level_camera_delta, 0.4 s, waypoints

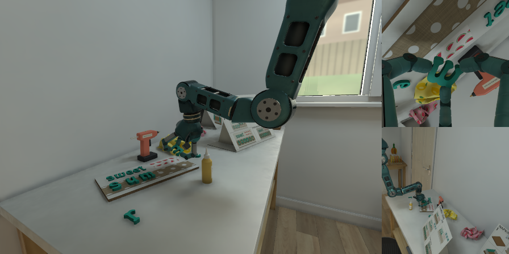R -65 217 671, -47 78 42, -71 -61 35, 45, tips 0 -30 138, 27 16 138, -27 16 138. Base. Camera 287, -1 19 98, 100 3 0

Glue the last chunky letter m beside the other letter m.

R462519475508442459485t500500499i495497498m505497498 B500500500
